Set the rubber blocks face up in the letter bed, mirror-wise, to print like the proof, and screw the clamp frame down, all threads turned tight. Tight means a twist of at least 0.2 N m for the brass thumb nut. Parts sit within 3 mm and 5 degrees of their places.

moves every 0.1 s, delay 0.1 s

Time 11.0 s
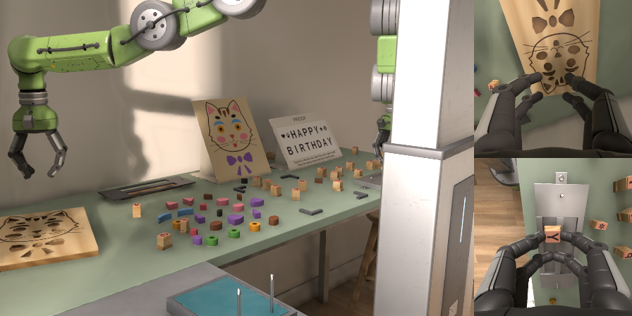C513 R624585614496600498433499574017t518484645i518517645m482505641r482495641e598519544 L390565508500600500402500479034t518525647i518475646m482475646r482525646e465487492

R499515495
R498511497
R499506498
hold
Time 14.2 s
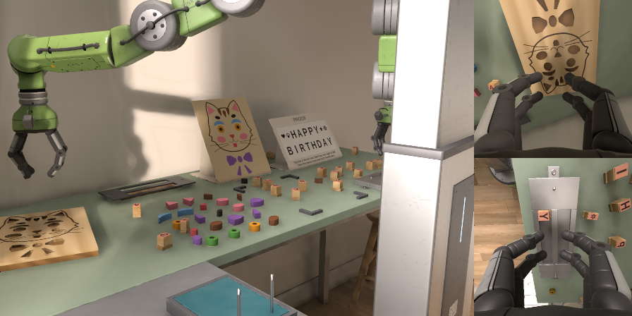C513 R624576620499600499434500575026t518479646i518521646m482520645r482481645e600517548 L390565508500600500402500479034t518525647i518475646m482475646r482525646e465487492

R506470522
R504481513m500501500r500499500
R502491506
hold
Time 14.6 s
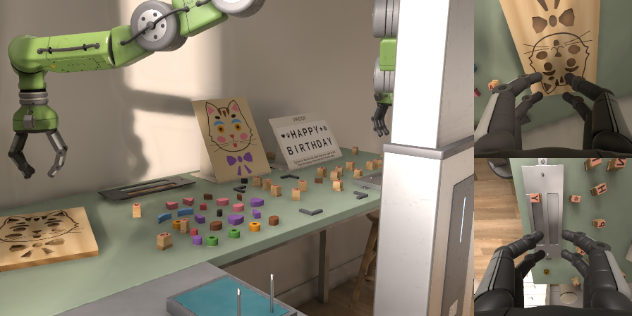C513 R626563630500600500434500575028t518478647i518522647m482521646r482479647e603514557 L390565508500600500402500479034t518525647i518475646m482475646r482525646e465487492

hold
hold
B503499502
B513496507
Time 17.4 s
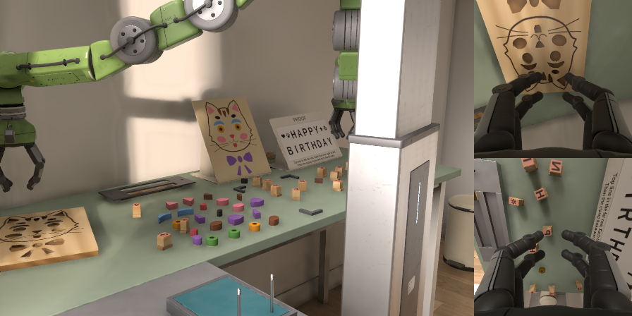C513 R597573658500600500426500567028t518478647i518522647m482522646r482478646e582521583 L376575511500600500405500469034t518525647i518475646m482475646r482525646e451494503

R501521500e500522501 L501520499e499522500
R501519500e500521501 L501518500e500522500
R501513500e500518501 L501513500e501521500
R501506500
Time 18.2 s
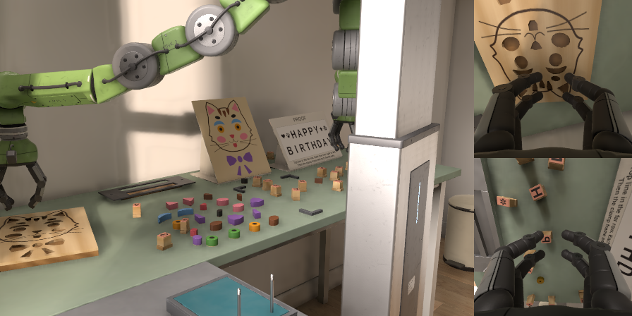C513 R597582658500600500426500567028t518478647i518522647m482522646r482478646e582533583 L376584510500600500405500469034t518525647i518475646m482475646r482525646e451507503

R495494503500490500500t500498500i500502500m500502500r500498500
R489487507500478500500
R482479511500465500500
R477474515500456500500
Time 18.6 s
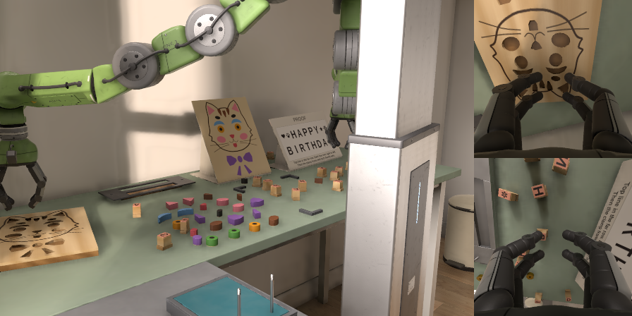C513 R592577660500600500410500543031t518476647i518523647m482524646r482476647e582530586 L376584511500600500405500469034t518525647i518475646m482475646r482525646e451506503

R471469518500449500500
R467467521499445501500
R463465523499443501500
R461464525500442501500
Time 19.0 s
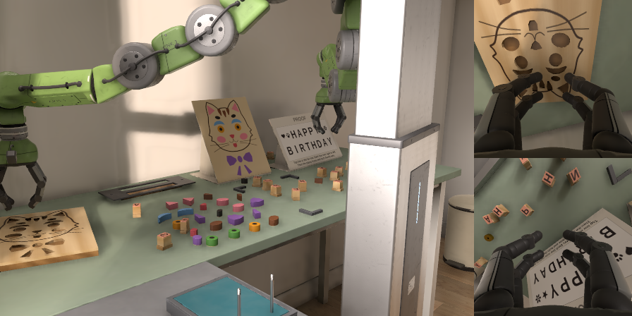C513 R581566668500600499402500478032t518476647i518524647m482524646r482476647e581524592 L376584510500600500405500469034t518525647i518475646m482475646r482525646e451506503

R460466526500442501500
R458469526500442500500
R458474527500442500500
R457479527500442500500
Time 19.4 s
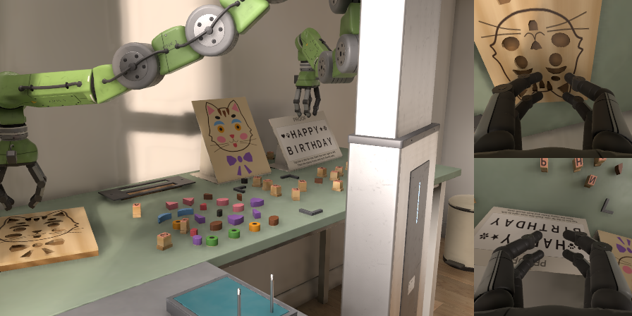C513 R563552678501600499452500412032t518476647i518524647m482524646r482476647e576511604 L376584511500600500405500469034t518525647i518475646m482475646r482525646e451507503

R458487526500443501500
R460494525500443501500
R464501524501443501500e482484524
R467506522501445501500e482487521
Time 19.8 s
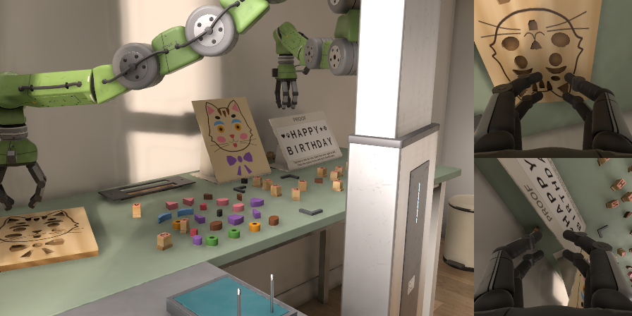C513 R543548690502600499542498409032t518476647i518524647m482524646r482476647e566499619 L376584511500600500405500469034t518525647i518475646m482475646r482525646e451506503

R472510519501451501500e485492518
R477512515501458501500e487496514
R485509510502470501500
R492506506502482501500
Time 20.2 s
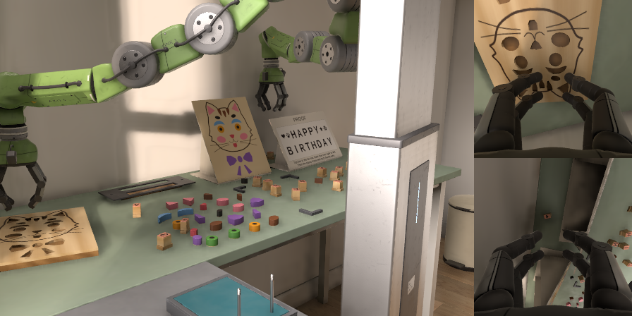C513 R532552697503600500587498450032t518476647i518524647m482524646r482476647e560495625 L376584511500600500405500469034t518525647i518475646m482475646r482525646e451506503

R498503503501492501500
R500501501
hold
hold
R501507500502501502500
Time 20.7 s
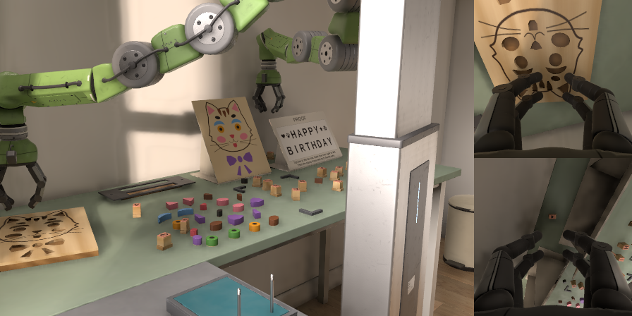C513 R531552698502600501590499456032t518476647i518524647m482524646r482476647e560495626 L376584511500600500405500469034t518525647i518475646m482475646r482525646e451506503

R502516500504501504500
R502528499
R502537499
R501545499
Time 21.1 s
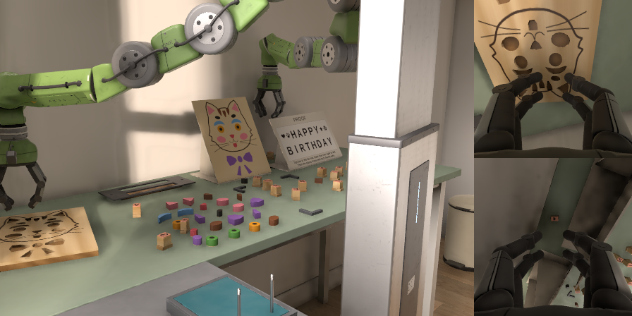C513 R531561698499600504590503456032t518476647i518524647m482524646r482476647e561503624 L376584510500600500405500469034t518525647i518475646m482475646r482525646e451506503

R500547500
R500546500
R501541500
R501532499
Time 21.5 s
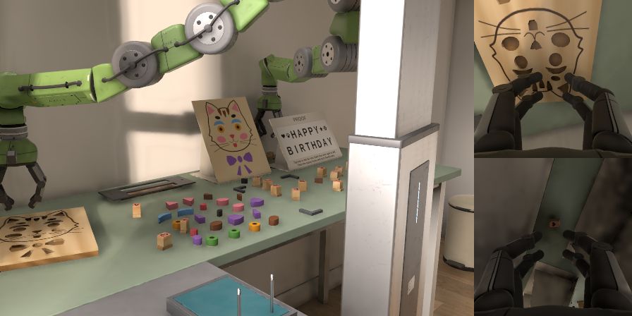C513 R531578698499600504590503456032t518476647i518524647m482524646r482476647e561508624 L376584511500600500405500469034t518525647i518475646m482475646r482525646e451506503

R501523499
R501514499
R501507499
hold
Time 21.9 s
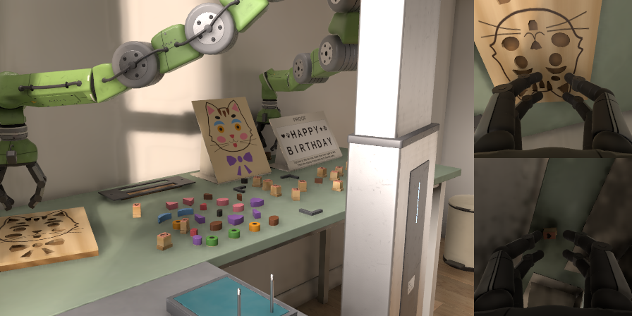C513 R531589698499600504590503456032t518476647i518524647m482524646r482476647e561512625 L376584511500600500405500469034t518525647i518475646m482475646r482525646e451506503

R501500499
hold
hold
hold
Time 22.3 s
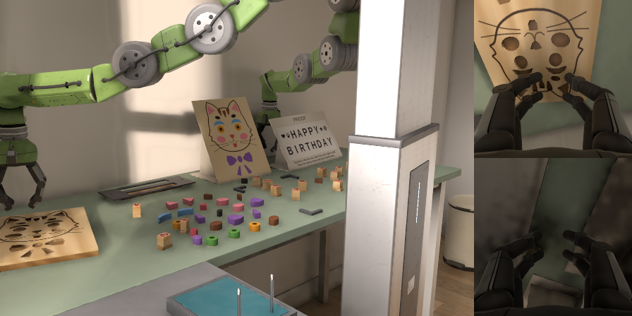C513 R531590698498600504590503456032t518476647i518524647m482524646r482476647e561513625 L376584511500600500405500469034t518525647i518475646m482475646r482525646e451506503

R497500498502498501500
R493500495504496502500
R487501491507494503500
R482500489509493505500
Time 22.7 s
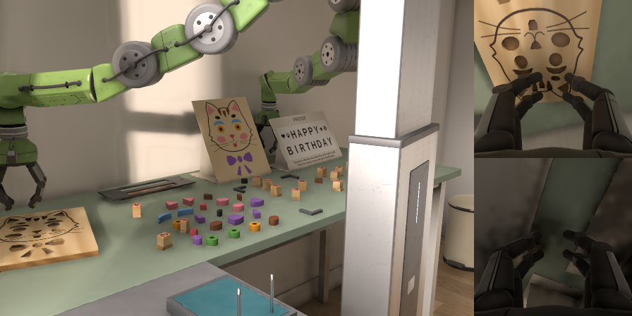C513 R529590697496600508591507459032t518476647i518524647m482524646r482476647e561514623 L376584511500600500405500469034t518525647i518475646m482475646r482525646e451506503

R480501488509492505500
R481501489509492505500
R485501491507494505500
R490501494505496504500
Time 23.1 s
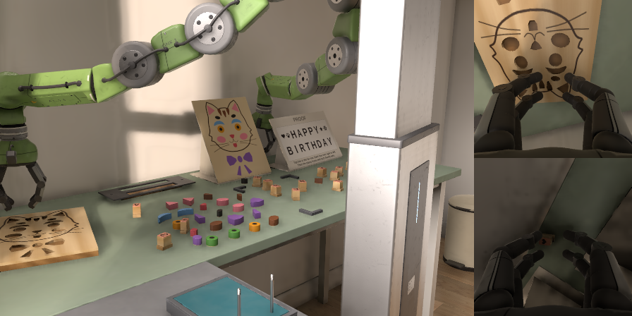C513 R521590693488597520594517471032t518476647i518524647m482524646r482476647e562519613 L376584510500600500405500469034t518525647i518475646m482475646r482525646e451506503

R495500498
R499500499501499501500
hold
hold
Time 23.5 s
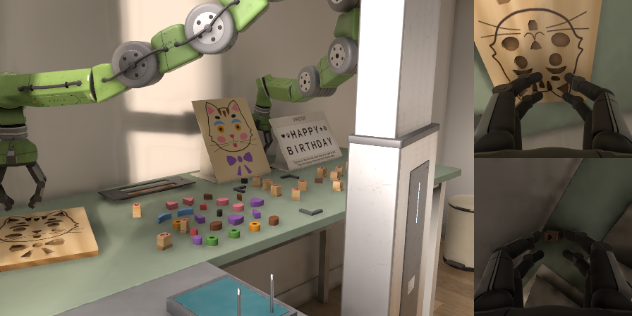C513 R518591692485596523594521474032t518476647i518524647m482524646r482476647e563521609 L376584511500600500405500469034t518525647i518475646m482475646r482525646e451506503

R498500497501495501500
R495501495502491501500
R496502495
R499503498
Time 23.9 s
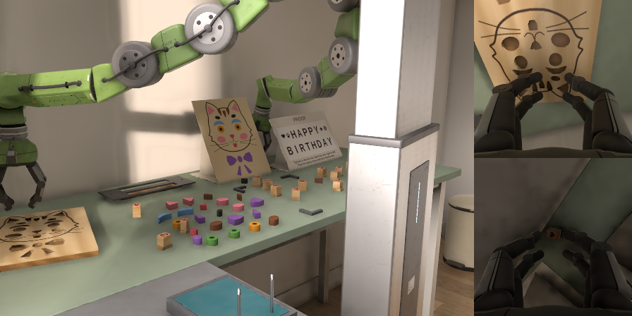C513 R517591691482596523596522482032t518476647i518524647m482524646r482476647e563522608 L376584511500600500405500469034t518525647i518475646m482475646r482525646e451506503

R500507500
R500510500
R501511499
R501510499
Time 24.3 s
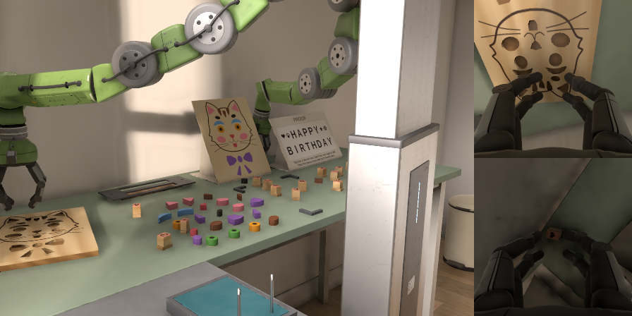C513 R516594690482596523596522482032t518476647i518524647m482524646r482476647e563523608 L376584511500600500405500469034t518525647i518475646m482475646r482525646e451506503

R501506500
hold
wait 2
Rt500505500i500494500m500495500r500505500
hold
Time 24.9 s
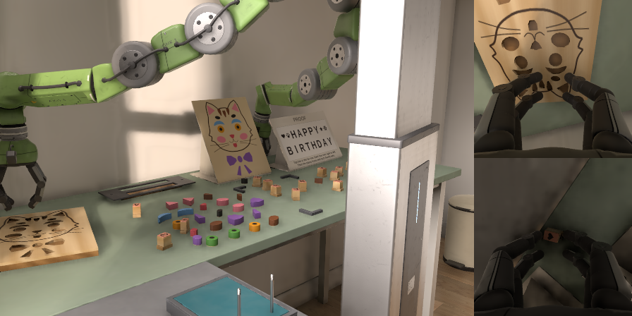C513 R516597690482596523596522482032t518476647i518524647m482524646r482476647e563523608 L376584510500600500405500469034t518525647i518475646m482475646r482525646e451506503

Rt500505500
Rt500503499i500495498m500496499r500504499
Rt500510496i500485494m500487495r500514495
Rt500517493i500475489m500478490r500522490
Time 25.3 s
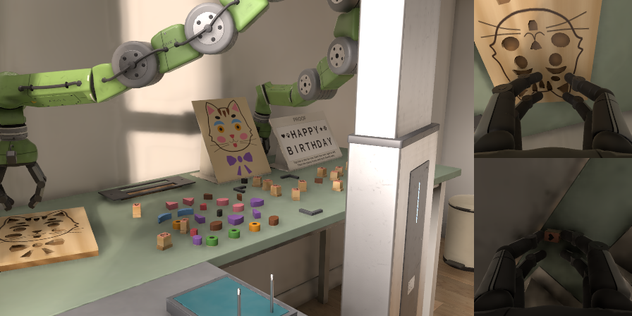C513 R516597691482596523596522482023t518480647i518519647m482519646r482481646e563523608 L376584511500600500405500469034t518525647i518475646m482475646r482525646e451506503

R503498499499500500500r500520491
R505497498497499499500m500489496r500511496
R508497497496499497500t500513495i500481492m500495499r500505499
R509497497495500496500t500511496i500484494m500498500r500502500
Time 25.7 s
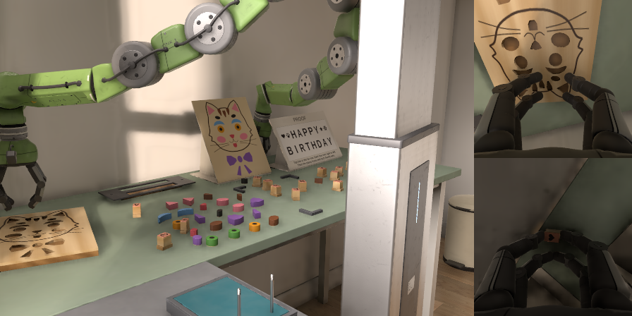C513 R517596690483596521596521482019t518482646i518517646m482506641r482494641e563523609 L376584511500600500405500469034t518525647i518475646m482475646r482525646e451506503

R510498496495500496500t500509497i500486495m500500501r500500501
R509498497495500497500t500507498i500489497m500502501r500497501
R506499498496500498500t500506498i500491497m500504501r500496501
R503500499t500505499i500493498m500505502r500494502
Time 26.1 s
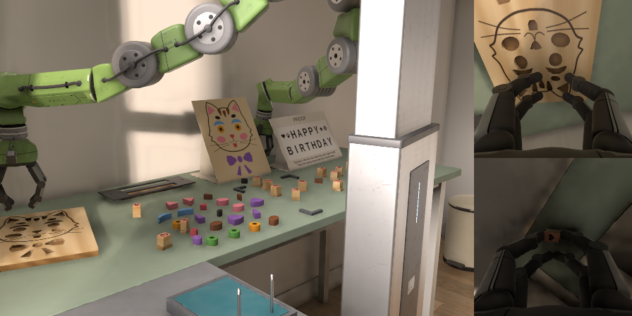C513 R521596689488598515597515482020t518482646i518518646m482507643r482493643e563521611 L376584511500600500405500469034t518525647i518475646m482475646r482525646e451506503

R502500499499500499500t500504499i500494498m500506502r500494502
Ri500495499
Rt500504499m500503501r500497501
hold
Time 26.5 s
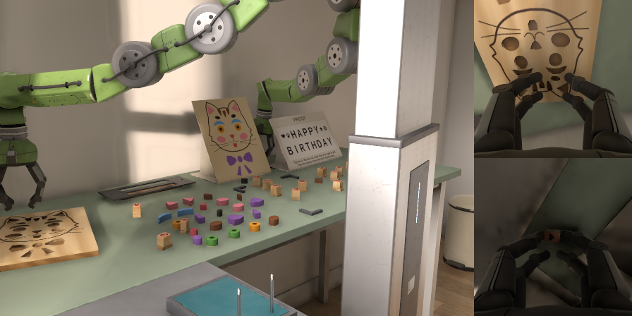C513 R522596689489599513597513481021t518481647i518518647m482513645r482487645e562520612 L376584511500600500405500469034t518525647i518475646m482475646r482525646e451506503

R501500499t500503499i500495498r500499500
R501501499t500501500i500498500m500499500r500501500
Rt500499500i500501500m500500499r500501500
Rt500498500m500501500r500499500
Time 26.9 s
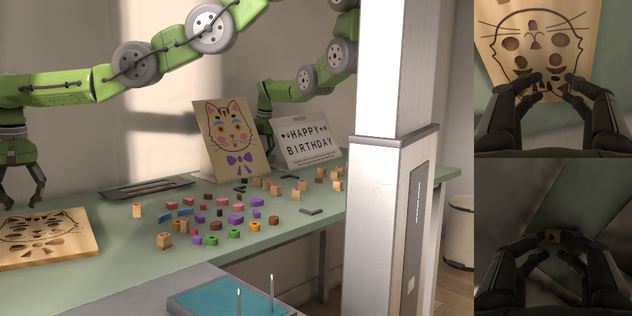C513 R522596688489599513597513481022t518481647i518519647m482514645r482486645e562521612 L376584511500600500405500469034t518525647i518475646m482475646r482525646e451506503

Rt500498500i500502500m500502500r500498500
R500500500499501499500t500497500i500502500m500503501r500496500
R500499500498502498500t500497499i500504499m500505500r500495500
R499497499496503497500t500497500m500506501r500494501
